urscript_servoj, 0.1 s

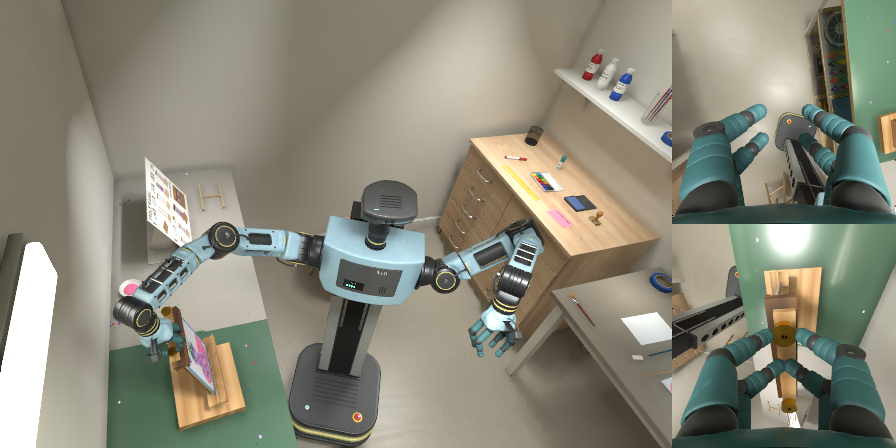R joints -40 127 22 53 133 -104 45, 440 -523 415, -21 19 -96, 44 -86 -27, 20, tips 18 -17 131, 19 19 131, -19 7 127, -19 -5 127. L joints 32 131 4 119 -46 87 -50, 340 335 552, 31 0 -95, 26 -96 9, 36, tips 19 26 131, 19 -26 131, -19 -26 131, -19 26 131. Torso joints 795. Base. Camera 1033 -101 1589, -71 -2 -70, -15 98 12
servoj([-0.7017, 2.2099, 0.3847, 0.9241, 2.3192, -1.8080, 0.7863]) # right
rq_move(210) # right
set_thumb([0.018, -0.017, 0.131]) # right
set_index([0.019, 0.019, 0.131]) # right
set_middle([-0.019, 0.007, 0.127]) # right
set_ring([-0.019, -0.005, 0.127]) # right
servoj([0.5631, 2.2828, 0.0614, 2.0833, -0.7983, 1.5116, -0.8787]) # left
rq_move(174) # left
set_thumb([0.019, 0.026, 0.131]) # left
set_index([0.019, -0.026, 0.131]) # left
set_middle([-0.019, -0.026, 0.131]) # left
set_ring([-0.019, 0.026, 0.131]) # left
set_torso([0.795])
set_base([0.000, 0.000, 0.0000])

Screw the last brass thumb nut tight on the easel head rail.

servoj([-0.6862, 2.2201, 0.3489, 0.9311, 2.3650, -1.8107, 1.1000]) # right
rq_move(244) # right
set_thumb([0.018, -0.005, 0.127]) # right
set_index([0.019, 0.000, 0.124]) # right
set_middle([-0.019, 0.001, 0.124]) # right
set_ring([-0.019, 0.000, 0.124]) # right
servoj([0.5647, 2.2825, 0.0606, 2.0840, -0.7984, 1.5119, -0.8786]) # left
rq_move(172) # left
set_index([0.019, -0.027, 0.131]) # left
set_middle([-0.019, -0.026, 0.132]) # left
